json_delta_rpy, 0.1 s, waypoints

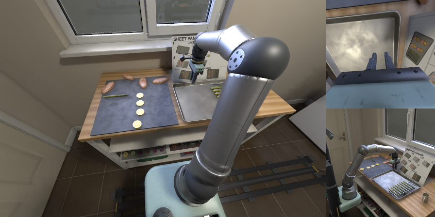R 553 -131 98, 0 0 -100, 100 0 0, 23. Base. Head -8 51. Camera 8 139 518, 63 -9 -77, -15 -99 0

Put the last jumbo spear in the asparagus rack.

{"arm": {"position": {"x": 4.7, "y": 100.4, "z": 0.0}, "rotation": {"roll": 0.2, "pitch": 0.2, "yaw": 0.5}}, "base": {"forward": -0.2, "left": 0.5, "turn_left": 0.0}, "head": {"pan": 0.7, "tilt": 0.0}}
